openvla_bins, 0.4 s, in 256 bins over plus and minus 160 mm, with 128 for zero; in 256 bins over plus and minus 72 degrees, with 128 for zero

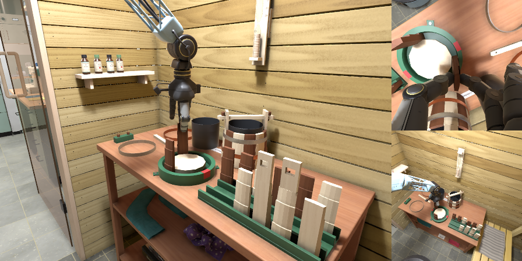R -49 -23 884, -1 92 39, -20 -39 90, 5, tips 0 -16 175, 30 104 173, 0 13 177, -30 102 173. Camera 1191, 0 -95 -31

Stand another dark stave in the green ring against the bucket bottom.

128 135 130 128 128 128 0 128 128 128 128 128 128 128 128 128 128 128 128
